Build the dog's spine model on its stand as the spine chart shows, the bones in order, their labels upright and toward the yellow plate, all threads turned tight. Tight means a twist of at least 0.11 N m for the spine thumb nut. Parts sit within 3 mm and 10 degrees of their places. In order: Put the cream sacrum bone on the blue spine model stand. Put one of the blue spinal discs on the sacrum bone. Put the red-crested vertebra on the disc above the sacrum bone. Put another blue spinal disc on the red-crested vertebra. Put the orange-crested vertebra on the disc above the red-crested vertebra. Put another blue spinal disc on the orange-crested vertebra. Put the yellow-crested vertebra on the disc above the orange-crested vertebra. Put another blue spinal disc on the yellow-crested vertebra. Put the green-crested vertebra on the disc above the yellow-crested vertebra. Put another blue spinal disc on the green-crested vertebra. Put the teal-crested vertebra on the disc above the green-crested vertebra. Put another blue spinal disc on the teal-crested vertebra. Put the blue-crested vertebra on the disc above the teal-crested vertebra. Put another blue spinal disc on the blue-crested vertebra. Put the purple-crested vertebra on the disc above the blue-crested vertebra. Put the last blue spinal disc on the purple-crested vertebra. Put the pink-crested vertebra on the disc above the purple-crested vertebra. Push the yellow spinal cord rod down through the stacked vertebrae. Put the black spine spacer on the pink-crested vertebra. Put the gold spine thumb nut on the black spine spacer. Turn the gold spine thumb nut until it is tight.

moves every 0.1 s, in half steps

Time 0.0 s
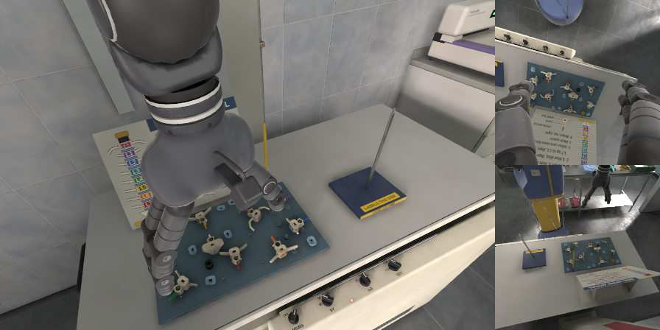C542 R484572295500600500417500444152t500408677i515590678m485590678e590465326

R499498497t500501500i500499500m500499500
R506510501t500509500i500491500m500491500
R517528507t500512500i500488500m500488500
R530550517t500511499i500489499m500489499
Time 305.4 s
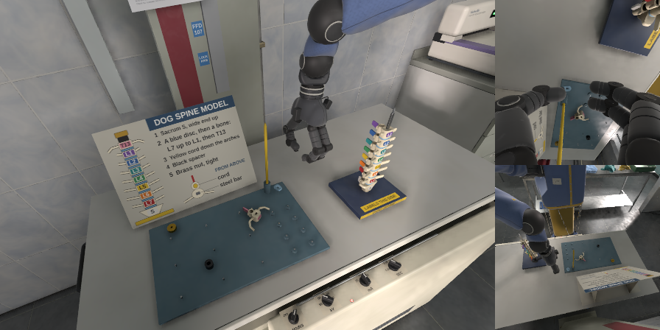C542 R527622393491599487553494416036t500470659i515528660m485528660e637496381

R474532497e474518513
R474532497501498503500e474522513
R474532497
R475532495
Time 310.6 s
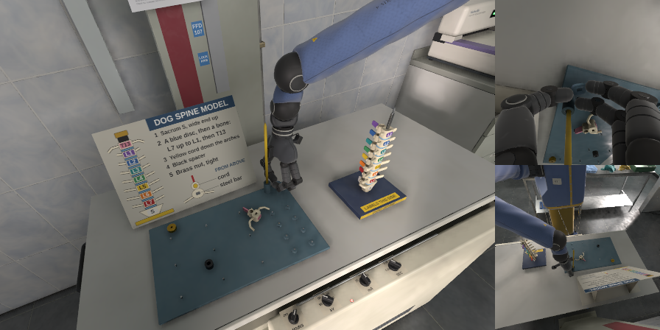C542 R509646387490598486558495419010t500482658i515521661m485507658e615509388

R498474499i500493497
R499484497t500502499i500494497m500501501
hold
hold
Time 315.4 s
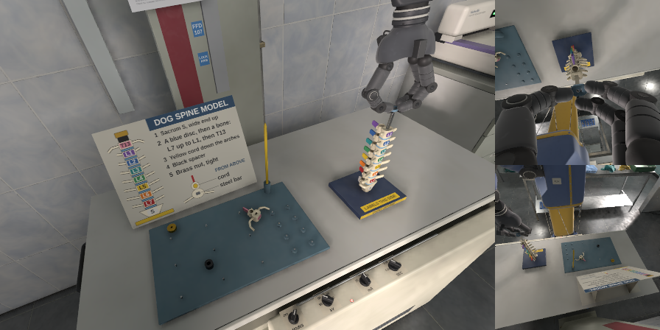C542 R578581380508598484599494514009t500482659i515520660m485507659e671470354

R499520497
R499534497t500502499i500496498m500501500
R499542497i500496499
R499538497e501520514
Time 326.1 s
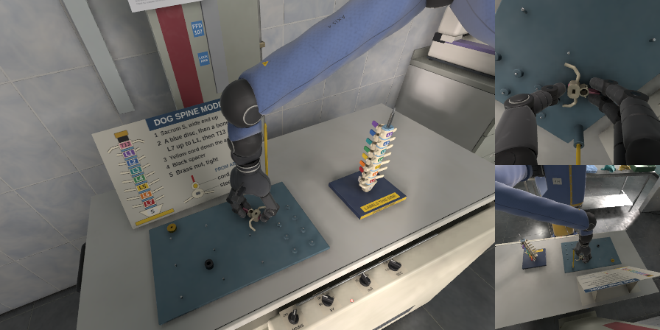C542 R490647360500600500412500548041t500467677i515531678m485531678e585516387

hold
hold
R499498497500492500500t500509500i500491500m500491500
R499498497500486500500t500502500i500498500m500499500
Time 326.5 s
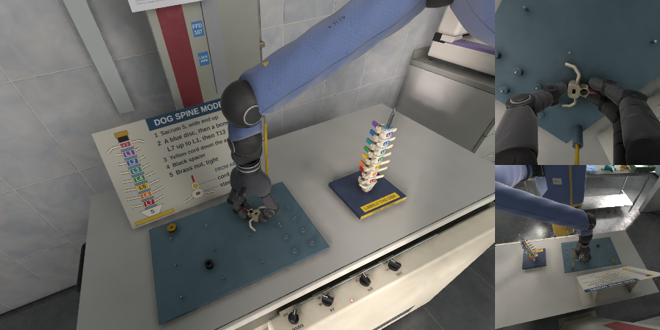C542 R490647360500600500411500545033t500471677i515528678m485527678e585516387

R499498497500488500500t500505499i500496499m500496499
Rt500506500i500494500m500495500
Rt500505500i500495500m500495500
Rt500501500i500495500m500496500
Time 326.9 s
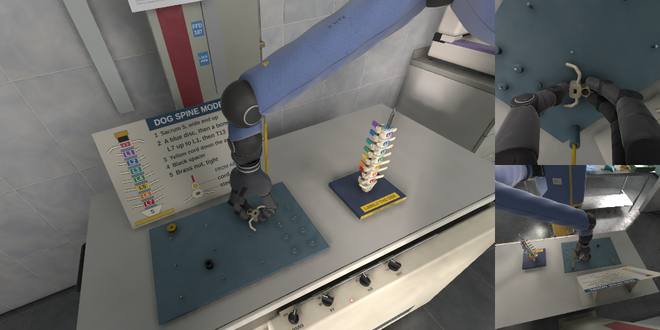C542 R490647360500600500409500541027t500475677i515524678m485525678e585515387

Rt500502499i500499499m500499499
Rt500506498i500497499m500497499
R499494497t500509497i500496498m500495498
R499488497t500509497
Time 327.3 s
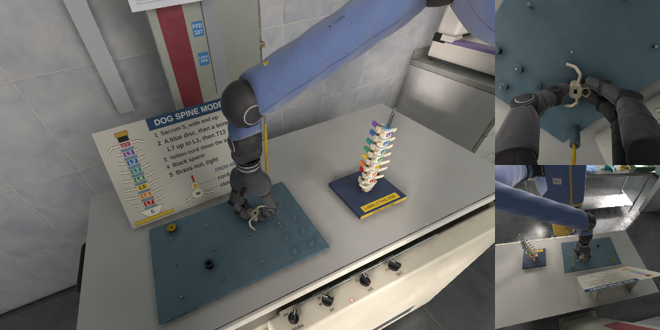C542 R490646360500600500409500541025t500476676i515523678m485525678e585515387

R499480497i500495498m500493498
R499474497i500495499
R499468497
R499466497i500496499
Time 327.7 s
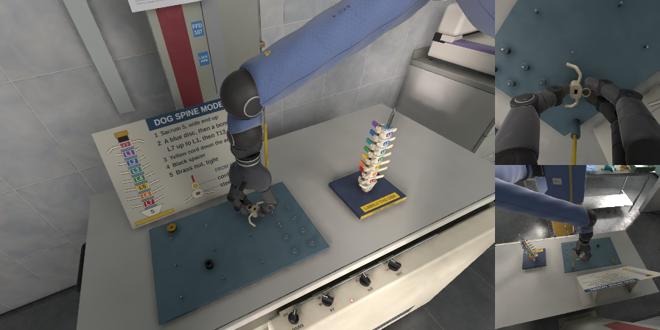C542 R490641360500600500409500541024t500476676i515522678m485525678e586513386

R498468499
R498474499e501480494
R499484497e499486495
R499492497501500498500e500498500
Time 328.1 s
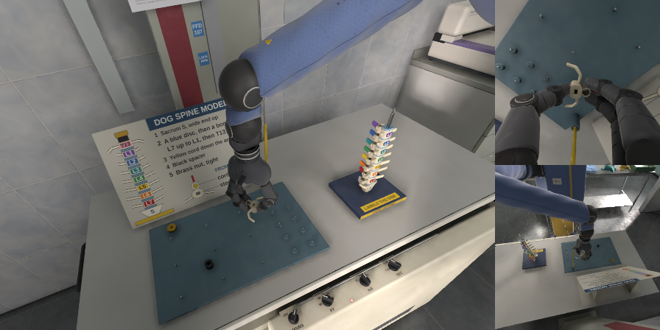C542 R490637360500600500409500541024t500476676i515522678m485525678e587508385

hold
hold
R499498497
hold
R502484497500502500500
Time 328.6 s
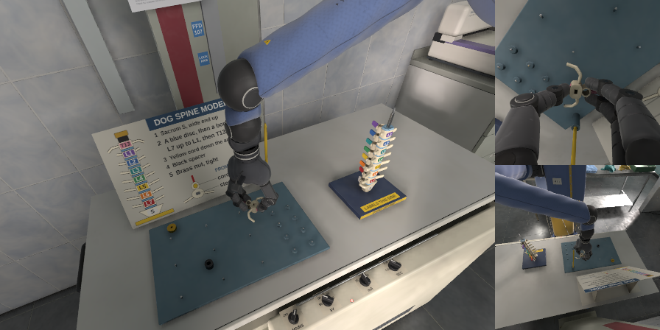C542 R490637360500600500409500541024t500476676i515522678m485525678e586509385

R506464497500504500500
R522444498500506500500
R541432496500512500500e553462496
R558424499500518500500
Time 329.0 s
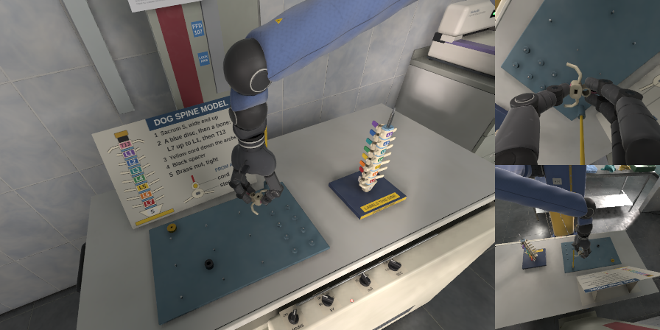C542 R495627360500600500411500546024t500476676i515522678m485525678e594503384

R570422503500520500500
R576424509498520499500
R575426510499518497500e587464489
R575428510499518497500e587462485
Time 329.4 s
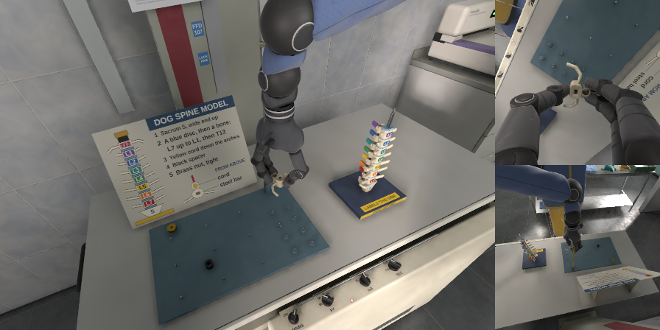C542 R510611362499600500419499558024t500476676i515522678m485525678e613495383

R574426512499518497500e591466483
R575424518499516497500e592472481
R575424518499516497500e591474478
R574424519499516497500e588474474
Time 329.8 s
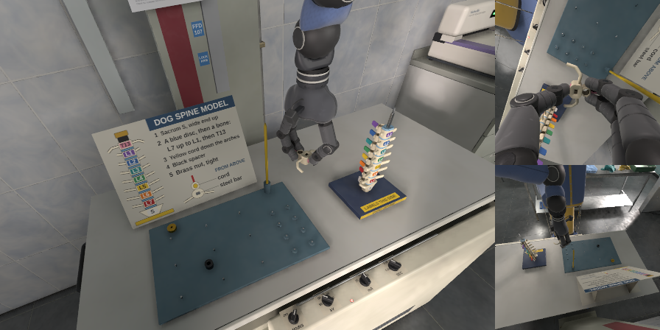C542 R524598365499600500425500567024t500476676i515522678m485525678e633488378

R573426521499516497500e587478473
R573428521499516497500e583482471
R575428522499516497500e584486470
R577430523501516498500e583488467
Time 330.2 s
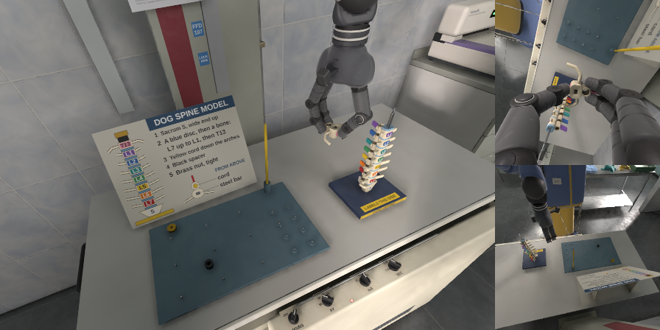C542 R543581371499600500435500576024t500476676i515522678m485525678e651483371

R578432524501516498500e580482460
R584438527499518497500e579472451
R586446526499518497500e577466442
R585460525499520497500e571464439
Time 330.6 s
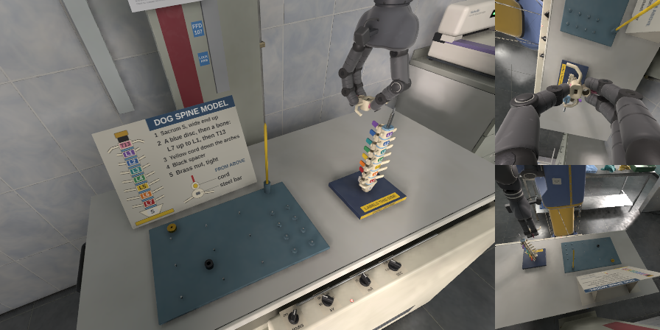C542 R561568377499600500445500584024t500476676i515522678m485525678e669478361

R578478521501520498500e563466442
R565496516501516498500e549474450
R549512512501512498500e537490468
R533518507501510498500e528508488
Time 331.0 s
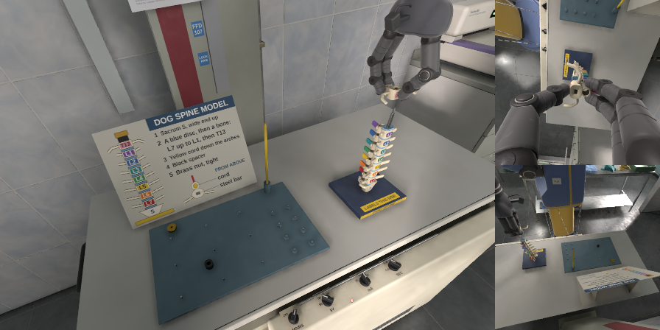C542 R574567380499600499455500589024t500476676i515522678m485525678e680472350

R518518501501506498500e518514501
R506514497
hold
hold
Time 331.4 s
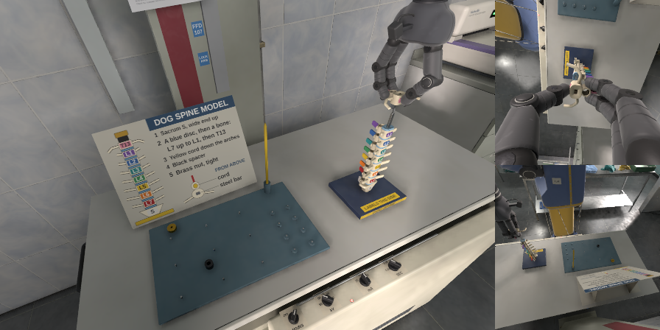C542 R578571381500600499458501591024t500476676i515522678m485525678e682474350

hold
hold
R501504498
R501512498
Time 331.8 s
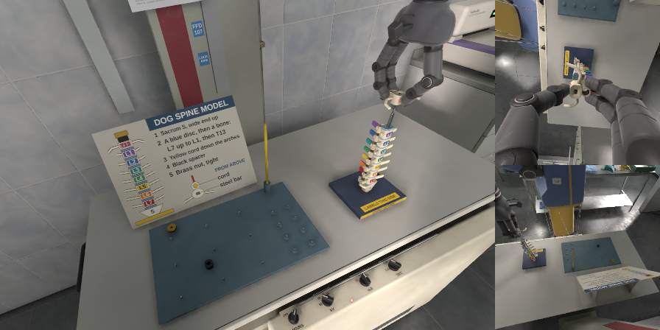C542 R578571381500600500458500591024t500476676i515522678m485525678e682474350

R501516498
R499514497
R498514496
R498512496
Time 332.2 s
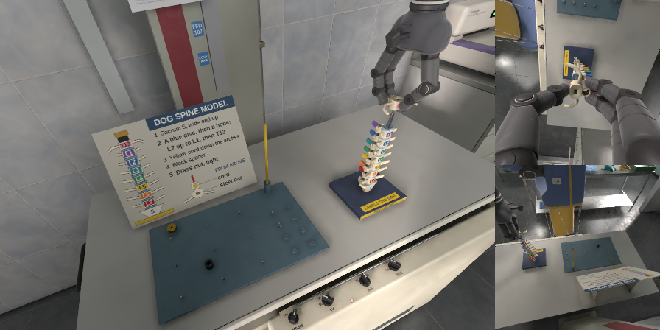C542 R578575382500600500458500591024t500476676i515522678m485525678e682476352

hold
R500500496
hold
hold
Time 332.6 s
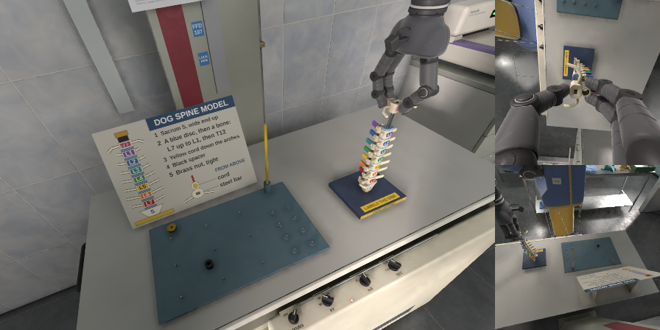C542 R578576381500600500458500591024t500476676i515522678m485525678e682477352

hold
R498506496t500506498i500497499
R498518496t500505499m500494498
R499530497i500498500e502516508
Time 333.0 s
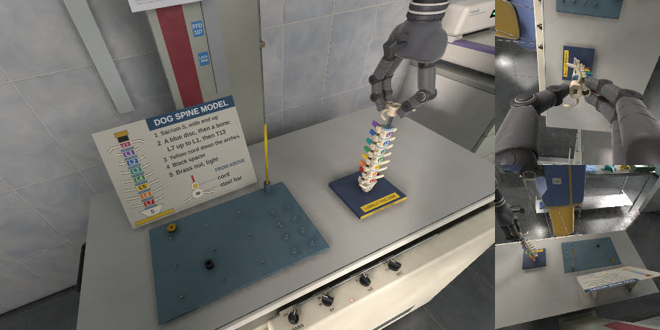C542 R578579381500600500458500591025t500476676i515522678m485524678e682478353

R499536497t500504499m500495498e504518509
R499532497i500499500e503520511
R499524497t500504499m500495499e506518510
R500516496e506514506
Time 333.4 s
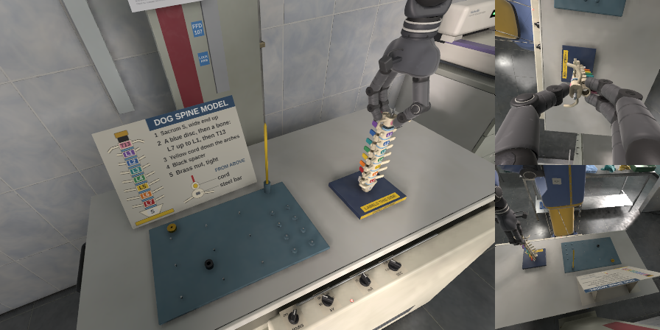C542 R578586381500600499458501591025t500476677i515523678m485525678e681480355

R500510496
Rt500503499
hold
R499498497
hold
Rm500496499
Rt500501500i500499500m500499500
Rt500499500i500501500m500501500
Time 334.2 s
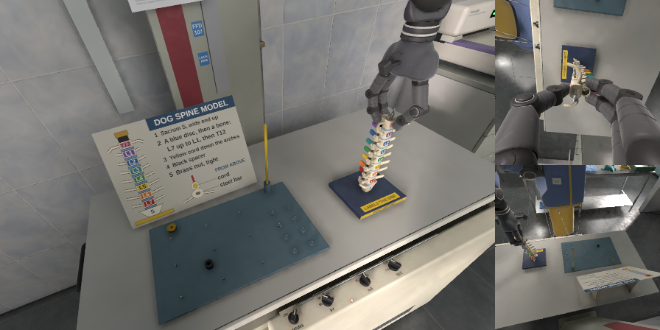C542 R578587381500600500458500591026t500475677i515523678m485525678e682481355

Rt500498500i500502500m500502500
Rt500497500i500504500m500504500
R499496497t500496500i500505500m500505500
Rt500495500i500506500m500505500
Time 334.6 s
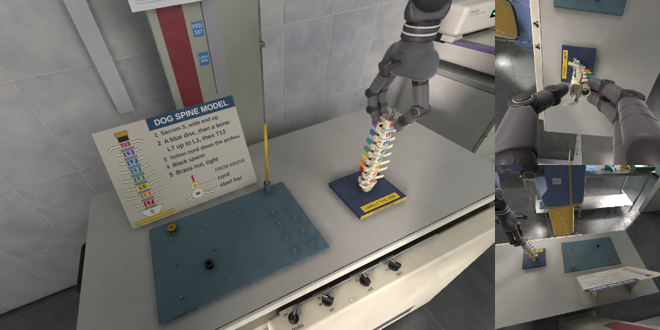C542 R578587382500600500458500591034t500472677i515527678m485530678e682481355

Ri500504500m500502500
Ri500502500m500499500
hold
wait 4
R499494497
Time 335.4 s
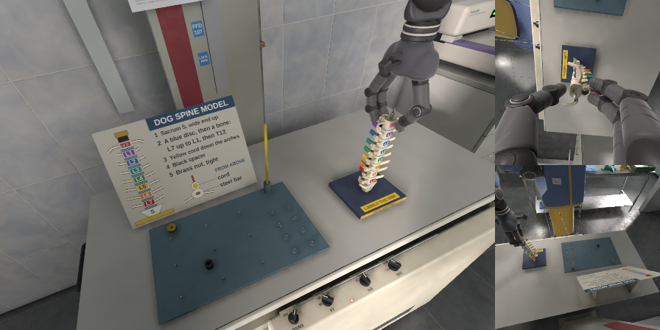C542 R578587382500600500458500591038t500469677i515530678m485529678e682481355

R499486497
R498474496
R498456496
R498442496e504480484
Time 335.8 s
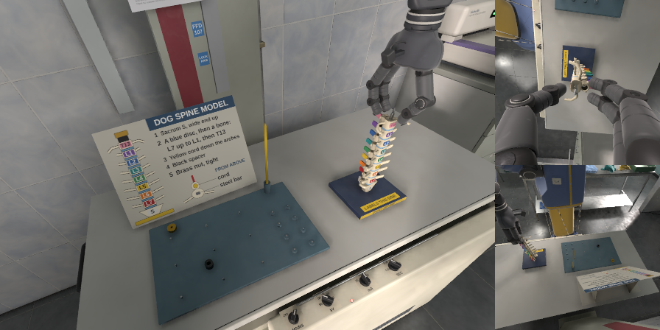C542 R578582382500600500458500591038t500469677i515530678m485529678e682479354

R499436497e504476481
R497438498e501478482
R489448499501492503500e502486488
R477460501503480506500e502492492
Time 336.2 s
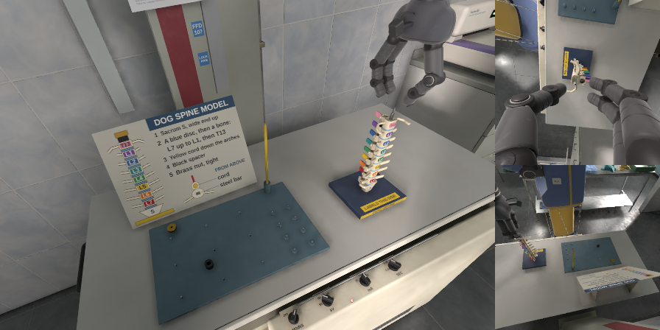C542 R576569382498600500454499589038t500469677i515530678m485529678e682474350

R451468505509462512500e504498498
R427472507512448519500e498504503
R410480509518438522500e497508510
R401492508522432522500e493514517
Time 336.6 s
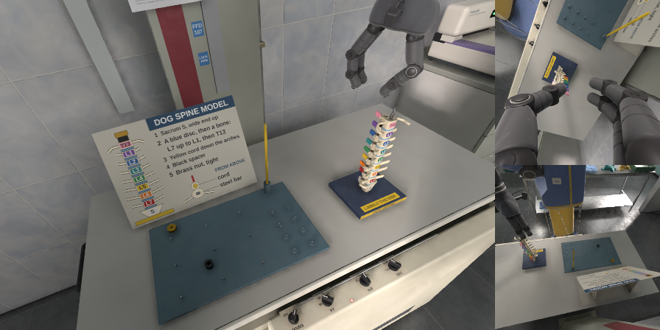C542 R560564384484598507424483563038t500469677i515530678m485529678e680473350

R397502508525432521500e490520522
R397510511528436520500e488524525
R396518512529438521500e487526527
R396524512533440519500
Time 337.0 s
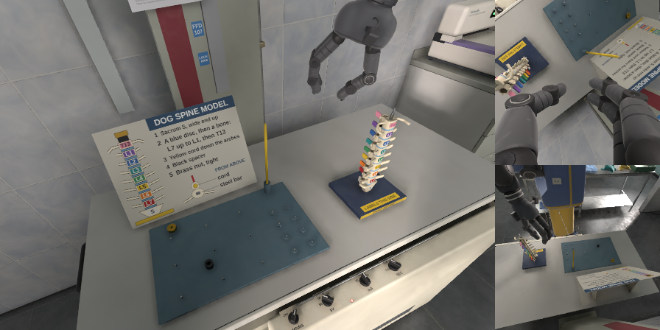C542 R538567387467593515408465518038t500469677i515530678m485529678e674474355

R401530513534442517500
R407532514535444515500e480534535
R423530514533452514500e486534529
R440526512528462511500e492532526
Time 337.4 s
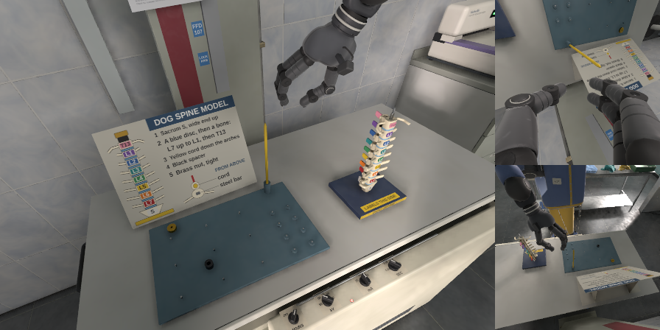C542 R520574391453586521413458474038t500469677i515530678m485529678e667478362

R464522507520474509500e501530519
R479516504515484506500e504524514
R491506500
hold
